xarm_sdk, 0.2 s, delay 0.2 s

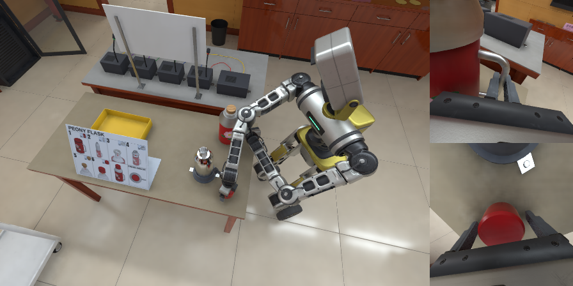R 496 41 19, 0 0 -100, -74 -67 0, 100. L 270 -274 110, -14 -93 -34, -99 15 0, 12. Base. Camera 702 365 1089, -19 -50 -85, -94 33 2
right.set_servo_cartesian([495.8, 41.4, 18.9, 180.0, 0.0, -47.8])
right.set_gripper_position(775)
left.set_servo_cartesian([269.6, -274.4, 110.3, -179.6, -70.2, -99.1])
left.set_gripper_position(90)
base.move(0.0, 0.0, 0.0)

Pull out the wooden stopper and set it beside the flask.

right.set_servo_cartesian([496.0, 40.1, 31.8, 180.0, 0.0, -47.9])
left.set_servo_cartesian([269.6, -274.3, 110.3, -179.4, -70.2, -99.2])
left.set_gripper_position(0)
